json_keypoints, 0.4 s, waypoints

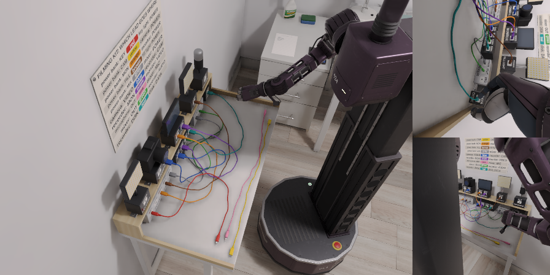R 329 -368 861, 26 -71 -65, 95 31 4, 12, tips 13 22 104, 13 57 106, 5 37 62, -8 34 55, -18 33 50. Base. Camera 717 762 2048, -12 -61 -78, -98 20 0
{"arm": {"points": [296.9, -283.3, 939.9, 313.4, -373.5, 860.8, 344.1, -363.4, 862.2], "thumb": [12.6, 21.7, 104.3], "index": [12.9, 56.8, 105.7], "middle": [5.1, 36.7, 62.1], "ring": [-7.9, 33.5, 55.0], "little": [-17.8, 33.0, 49.6]}, "base": [0.0, 0.0, 0.000]}

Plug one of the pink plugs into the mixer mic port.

{"arm": {"points": [288.3, -232.9, 932.6, 252.6, -315.7, 851.7, 284.2, -323.3, 852.0], "thumb": [12.4, 21.7, 104.2], "index": [12.8, 56.5, 105.7], "middle": [4.7, 37.0, 61.7], "ring": [-8.0, 33.8, 55.4], "little": [-17.5, 33.3, 49.5]}, "base": [0.1, -0.1, 0.000]}
